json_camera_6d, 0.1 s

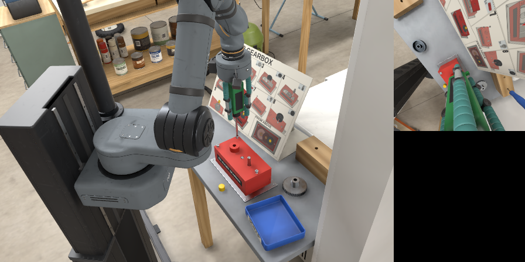R 127 -64 1101, 13 75 65, 72 -52 46, 47. Base. Camera 1722, -11 -76 -64
{"arm": {"position": [0.127, -0.064, 1.101], "rotation": [-0.678, -0.408, 0.611, 0.724, -0.516, 0.458], "gripper": 0.047}, "base": [0.000, 0.000, 0.000]}

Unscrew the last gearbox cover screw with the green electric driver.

{"arm": {"position": [0.128, -0.061, 1.105], "rotation": [-0.679, -0.409, 0.610, 0.723, -0.515, 0.459], "gripper": 0.038}, "base": [0.000, 0.000, 0.000]}
